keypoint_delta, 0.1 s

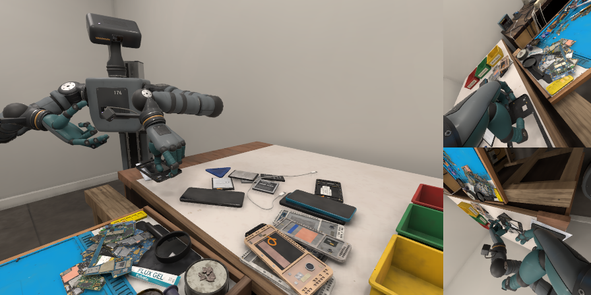R -357 78 600, 91 -40 -3, 41 91 1, 88, tips 15 -5 124, 24 98 126, 6 99 126, -10 40 66, -21 39 60. L -142 210 532, 9 100 2, -67 5 74, 27, tips 16 -18 107, 16 -75 108, 6 -45 63, -11 -43 57, -22 -41 52. Camera 269, 0 24 97, 100 -1 0

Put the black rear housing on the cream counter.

R500500500502504501498496500t500500501i500500500r500500501l500500501 L503464506489500483467503503t500490498i502511496m500500500r500500500l500500500
